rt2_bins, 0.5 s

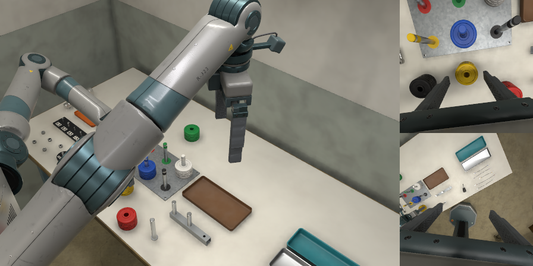R 631 25 643, 0 0 -100, 0 -100 0, 128. L 347 478 79, 0 1 -100, 62 -79 -1, 92. Camera 476 -579 1183, 12 75 -66, 99 -16 0

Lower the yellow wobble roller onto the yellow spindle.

0 128 128 128 128 128 128 0 128 128 91 128 128 128 80
